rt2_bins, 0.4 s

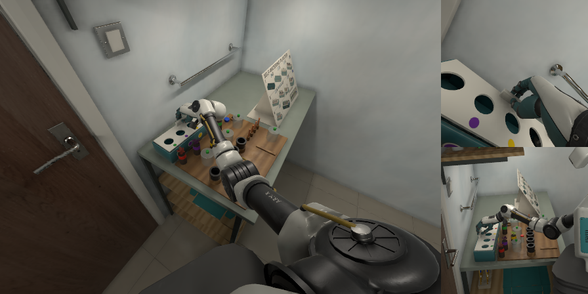R 740 -200 88, 39 16 -91, 80 44 42, 6, tips 18 55 118, 25 76 127, 7 75 128, -10 40 66, -21 39 59. Base. Head -28 45. Camera 90 -42 623, 58 -33 -74, -47 -88 2

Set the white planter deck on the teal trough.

0 128 128 122 128 128 128 255 128 128 128 128 128 128 128 128 128 128 128 128 128 128 128 128 128 128 128 128
